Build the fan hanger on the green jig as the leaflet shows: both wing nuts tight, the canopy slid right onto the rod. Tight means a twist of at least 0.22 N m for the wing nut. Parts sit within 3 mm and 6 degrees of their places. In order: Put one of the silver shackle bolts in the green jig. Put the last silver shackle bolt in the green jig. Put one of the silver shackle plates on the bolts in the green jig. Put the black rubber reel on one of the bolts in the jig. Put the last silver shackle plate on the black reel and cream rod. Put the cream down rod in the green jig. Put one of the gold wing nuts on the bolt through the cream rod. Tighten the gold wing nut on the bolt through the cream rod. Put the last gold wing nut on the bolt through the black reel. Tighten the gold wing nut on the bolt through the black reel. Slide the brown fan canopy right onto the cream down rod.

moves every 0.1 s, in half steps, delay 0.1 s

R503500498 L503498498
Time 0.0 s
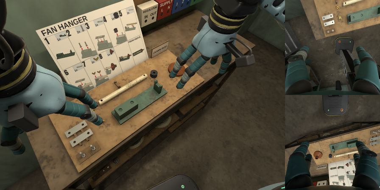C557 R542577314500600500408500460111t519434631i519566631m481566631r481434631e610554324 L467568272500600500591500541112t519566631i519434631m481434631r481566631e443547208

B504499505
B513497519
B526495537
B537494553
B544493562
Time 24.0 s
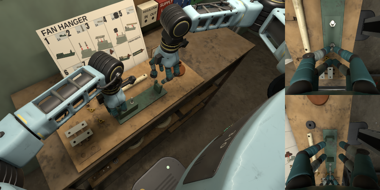C557 R526617345500600500563500422031t519476631i519524631m481524631r481476631e600563363 L482631313500600500562500422003t519509631i519489632m481493630r481506630e444569247

L501502497
L501506497t500497499i500506498m500503499r500497499
Lt500499500i500502500m500501500r500499500
Lt500501500i500499500m500499500r500501500
Lt500503500i500497500m500497500r500503500
Lt500505500i500495500m500495500r500505500
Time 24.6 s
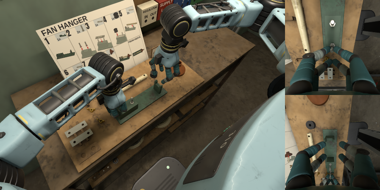C557 R526617345500600500563500422031t519476631i519524631m481524631r481476631e600563363 L482631313500600500562500422006t519510632i519488632m481492631r481507631e444570247

Lt500510499i500491499m500490500r500510500
Lt500508499i500494499r500509500
Lm500493500r500507500
Lt500501500
hold
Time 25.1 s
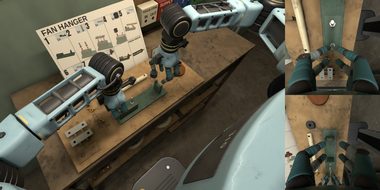C557 R526617345500600500563500422031t519476631i519524631m481524631r481476631e600563363 L482631313500600500562500422023t519519631i519481631m481482631r481517631e444570247

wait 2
R500506507 L501490497
R497516523 L497482495500496500500t500506500i500494500m500493500r500507500
R494534548 L488482488500482500500t500518500i500482500m500481500r500519500e494488490
R493550572 L478490479500462500500t500529500i500471500m500471500r500530500e487492475
R490566595 L457506465500432500500t500530500i500470500m500469500r500531500e480496456
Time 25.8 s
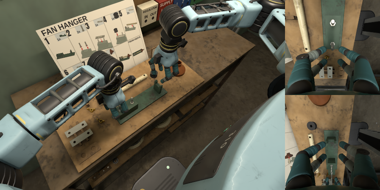C557 R525620349500600500563500422031t519476631i519524631m481524631r481476631e600565363 L481629312500600500566500425043t519530631i519471632m481471631r481529631e443568245

R489576608 L439520450500406500500
R489584605e483522499 L426528440500386500500i500488499
R491586592 L419534432500376500500
R493574570 L417536429498372501500
R499556548 L416536427498370501500
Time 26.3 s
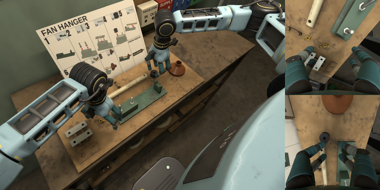C557 R523635368501600499563499422031t519476631i519524631m481524631r481476631e598569363 L469634302501600501598500480094t519555631i519445631m481445631r481555631e439570230

R500534526 L420534431498376501500
L426532437500384500500
L443526448498408501500
L458518462500434500500
L476510477498460501500
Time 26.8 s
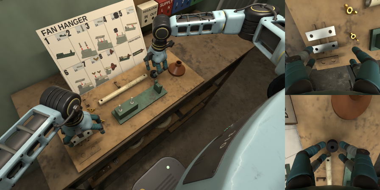C557 R522641372500600500563500422031t519476631i519524631m481524631r481476631e597571363 L455640290501600500585499553095t519555631i519445631m481445631r481555631e438571216

hold
hold
hold
hold
hold
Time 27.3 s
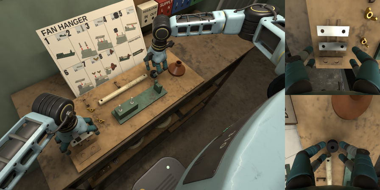C557 R522641372500600500563500422031t519476631i519524631m481524631r481476631e597571363 L453641288500600500577500564095t519555631i519445631m481445631r481555631e438571215

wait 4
L502504499
L502512499501502502500
L501526502
L501536502
L503536501
L502530499
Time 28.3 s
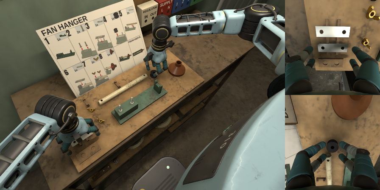C557 R522641372500600500563500422031t519476631i519524631m481524631r481476631e597571363 L453645289500600500578500563095t519555631i519445631m481445631r481555631e438573216

L502518499
hold
hold
hold
Lt500496500i500505500m500505500r500495500
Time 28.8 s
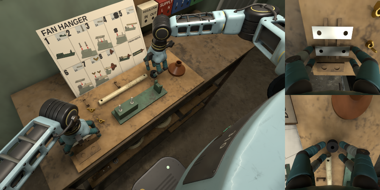C557 R522641372500600500563500422031t519476631i519524631m481524631r481476631e597571363 L453648289500600500578500563095t519555631i519445631m481445631r481555631e439574216

hold
Lt500496500i500505500m500505500r500495500
Lt500495500i500505500m500505500r500495500
Li500505500m500506500r500495500
Lt500495500i500505500m500506500r500495500
Lt500501500i500501500m500506500r500495500
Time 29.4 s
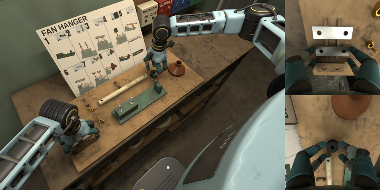C557 R522641372500600500563500422031t519476631i519524631m481524631r481476631e597571363 L453648289500600500578500563082t519549631i519451631m481452631r481548631e439574216

Lt500501500m500506500r500495500
Lm500506500r500495500
Lm500505500r500495500
Lm500505500r500495500
Lm500505500r500495500
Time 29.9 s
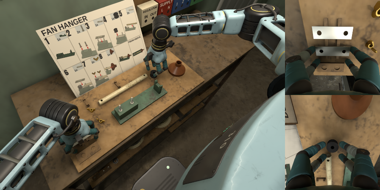C557 R522641372500600500563500422031t519476631i519524631m481524631r481476631e597571363 L453648289500600500578500563083t519550631i519451631m481460631r481541631e439574216

Lm500505500r500495500
Lm500505500r500495500
Lm500505500r500495500
Lm500505500r500495500
Lm500505500r500495500
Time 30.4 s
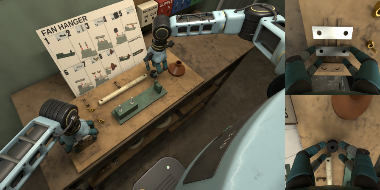C557 R522641372500600500563500422031t519476631i519524631m481524631r481476631e597571363 L453648289500600500578500563083t519550631i519451631m481467631r481534631e439574216

Lm500505500r500495500
Lm500505500r500495500
Lm500505500r500495500
Lm500505500r500495500
Lm500505500r500495500
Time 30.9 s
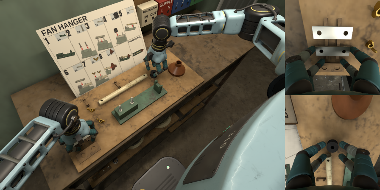C557 R522641372500600500563500422031t519476631i519524631m481524631r481476631e597571363 L453648289500600500578500563083t519550631i519451631m481474631r481528631e439574216

Lm500505500r500495500
Lm500505500r500495500
Lm500505500r500495500
Lm500505500r500495500
Lm500505500r500495500
